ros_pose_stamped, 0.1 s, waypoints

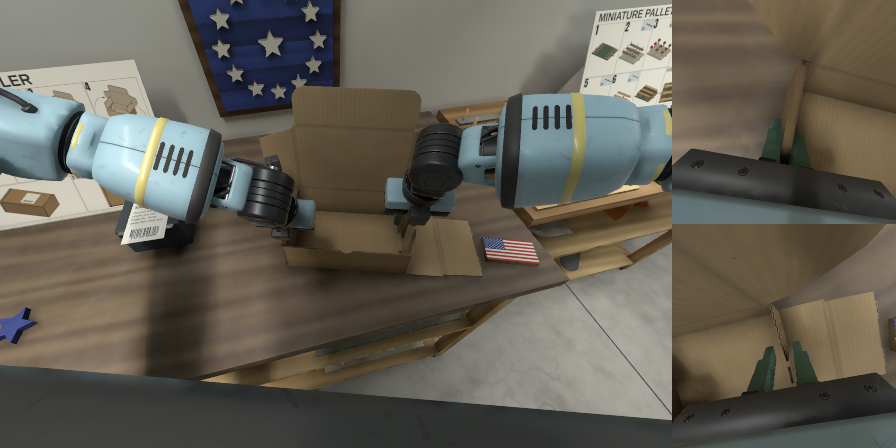R 547 -113 64, 26 -1 -97, -1 -100 0, 24. L 541 122 36, 46 0 -89, 0 -100 0, 9. Base. Head 4 53. Camera 185 5 510, 60 4 -80, 7 -100 0
right_pose: {position: {x: 0.5471, y: -0.1133, z: 0.0636}, orientation: {x: 0.991, y: -0.007, z: 0.132, w: 0.003}}
right_gripper: {position: 0.0242}
left_pose: {position: {x: 0.5411, y: 0.1223, z: 0.0359}, orientation: {x: 0.971, y: 0.000, z: 0.238, w: 0.001}}
left_gripper: {position: 0.0089}
base: {forward: 0.0000, left: 0.0000, turn_left: 0.000}
head: {pan: 0.071, tilt: 0.919}

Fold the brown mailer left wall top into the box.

right_pose: {position: {x: 0.5519, y: -0.1105, z: 0.0947}, orientation: {x: 0.992, y: -0.007, z: 0.127, w: 0.004}}
left_pose: {position: {x: 0.5444, y: 0.1259, z: 0.0363}, orientation: {x: 0.974, y: 0.000, z: 0.229, w: 0.002}}
left_gripper: {position: 0.0000}
base: {forward: 0.0000, left: -0.0001, turn_left: 0.000}
head: {pan: 0.074, tilt: 0.918}
